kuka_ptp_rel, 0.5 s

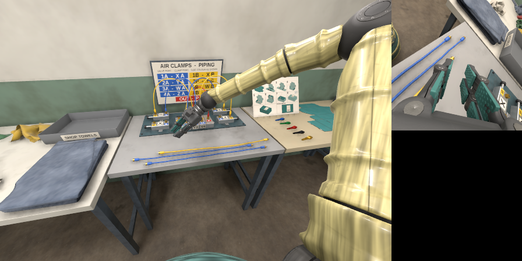R joints 145 35 23 111 10 -40 58, 693 -109 119, 2 74 -67, 91 27 32, 27. Torso joints 443. Base. Head -18 34. Camera 134 -29 509, 78 -26 -57, -32 -95 0

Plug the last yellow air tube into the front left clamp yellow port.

PTP_REL {A1 -4.57, A2 2.39, A3 3.53, A4 4.01, A5 11.62, A6 8.00, A7 6.90}
